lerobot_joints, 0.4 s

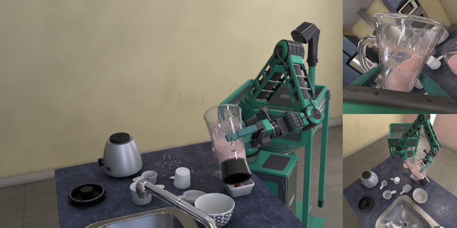R joints -80 29 -36 113 72 17 -77, 809 96 207, 72 -68 -15, -51 -36 -78, 119. Camera 2224 701 932, -80 -47 -36, -49 87 -6
{"j1.pos": -80.2, "j2.pos": 29.4, "j3.pos": -36.3, "j4.pos": 113.2, "j5.pos": 71.6, "j6.pos": 17.3, "j7.pos": -77.1, "grip.pos": 93}

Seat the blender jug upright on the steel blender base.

{"j1.pos": -80.5, "j2.pos": 26.5, "j3.pos": -37.5, "j4.pos": 113.7, "j5.pos": 72.3, "j6.pos": 16.2, "j7.pos": -81.2, "grip.pos": 85}
